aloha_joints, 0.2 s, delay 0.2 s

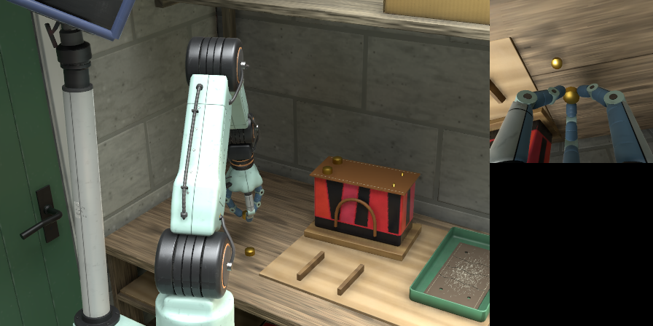R joints -26 28 107 -6 33 -18, 454 220 101, 12 4 -99, 65 75 11, 21, tips 0 -19 146, 16 9 145, -16 9 146. Torso joints 308. Base. Camera -788 -693 990, 73 53 -44, 57 -82 -5
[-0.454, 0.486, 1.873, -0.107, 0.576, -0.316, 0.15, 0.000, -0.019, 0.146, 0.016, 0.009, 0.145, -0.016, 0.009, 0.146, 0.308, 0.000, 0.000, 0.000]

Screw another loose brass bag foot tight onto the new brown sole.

[-0.321, 0.320, 1.860, -0.105, 0.620, -0.940, 0.05, 0.000, -0.010, 0.142, 0.006, 0.003, 0.140, -0.005, 0.003, 0.140, 0.308, 0.000, 0.000, 0.000]
